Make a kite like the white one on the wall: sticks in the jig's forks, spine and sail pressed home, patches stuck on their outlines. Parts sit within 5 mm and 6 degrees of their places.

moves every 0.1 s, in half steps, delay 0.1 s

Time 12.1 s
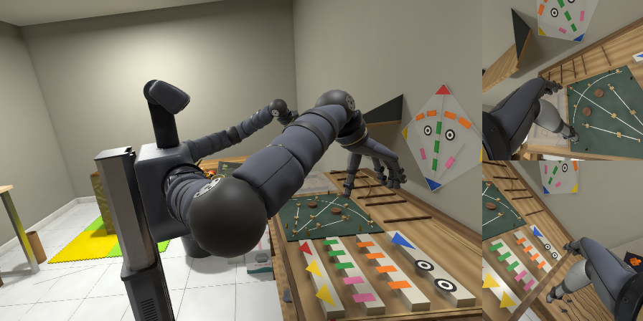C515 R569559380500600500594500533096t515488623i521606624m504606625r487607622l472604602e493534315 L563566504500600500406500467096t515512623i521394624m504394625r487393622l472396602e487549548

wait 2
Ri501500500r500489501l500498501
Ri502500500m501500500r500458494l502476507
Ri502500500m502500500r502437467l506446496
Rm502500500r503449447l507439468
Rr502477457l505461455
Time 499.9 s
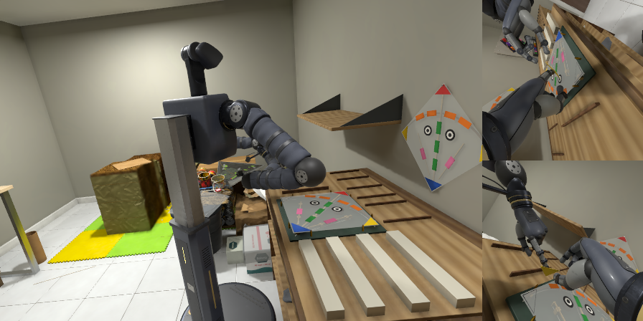C515 R537603525548571551558430542014t515526625i515568626m507544574r490540566l478540559e549565429 L545613560555583508487499599000t533422595i527356597m505459564r490463561l478463555e448563617

R511512510499504505500
R510514508
R508514509
R508514509
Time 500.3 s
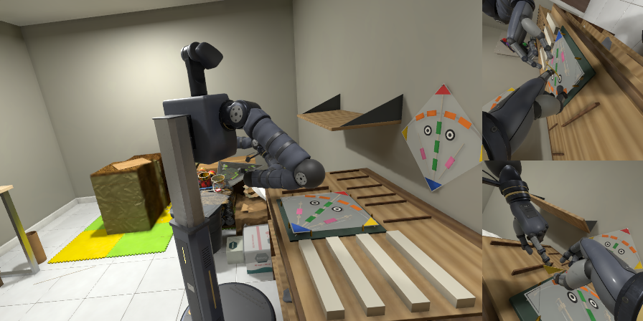C515 R540606527546573550562433541014t515526625i515568626m507544574r490540566l478540559e549566431 L545613560555583508487499599000t533422595i527356597m505459564r490463561l478463555e448563617

hold
R501502502
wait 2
R499500503t500506500i500493500
hold
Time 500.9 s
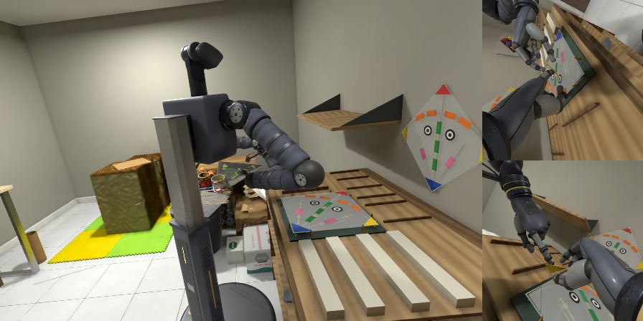C515 R540607528546573550562433541014t515527625i515567626m507544574r490540566l478540559e549567431 L545613560555583508487499599000t533422595i527356597m505459564r490463561l478463555e448563617

Ri501493500
Rt500505500i501493500
R500500500t500505500i501493500
Rt500505500i501493500
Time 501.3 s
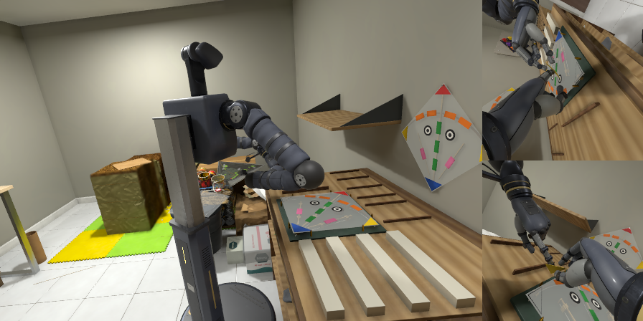C515 R540607529546573550562433541004t515533625i516559626m507544574r490540566l478540559e549567431 L545613561555583508487499599000t533422595i527356597m505459564r490463561l478463555e448563617

Rt500505500i501494499
Rt499505500
Rt500505500
Rt500503499i500496499
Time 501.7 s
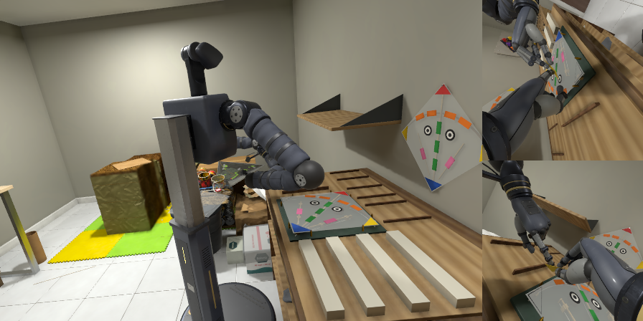C515 R540607529546573550562433541000t515538625i517552626m507544574r490540566l478540559e549567431 L545613560555583508487499599000t533422595i527356596m505459564r490463561l478463555e448563617

Rt501507497i501491497m500500498r500501498l501500498
Rt501508496i502489496m500500497r500500497
Rt501510497m500500497l501500497
Rt501510497m500500497r500500497
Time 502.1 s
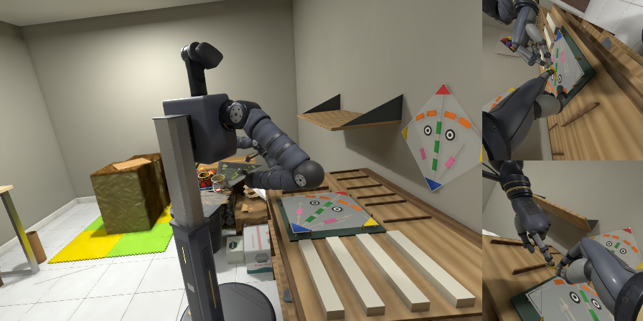C515 R540607529546573550562433541000t515539624i517551625m507544572r490540564l479540558e549567431 L545613560555583508487499599000t533422595i527356596m505459564r490463561l478463555e448563617

Rm500500497r500500497l500500498
Rm500500497r500500497l500500498
Rm500500497r500500497l500500498
Rm500500497l500501498 Li499500500
